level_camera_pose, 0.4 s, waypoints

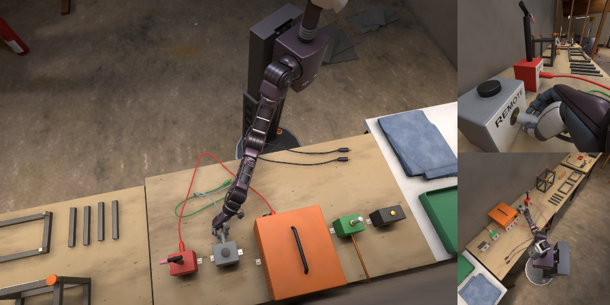R -66 1218 192, 14 74 -66, -98 0 -21, 12, tips 14 26 105, 20 50 105, 5 51 105, -8 35 47, -18 35 43. Base. Camera 2123, -3 90 44, 100 3 0
R483804298514574434402500479012t500500500i500500500m500500500r500500500l500500500 B500500500

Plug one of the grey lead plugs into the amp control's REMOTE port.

R485804296514574434402500479000t507544471i496477488m499476485
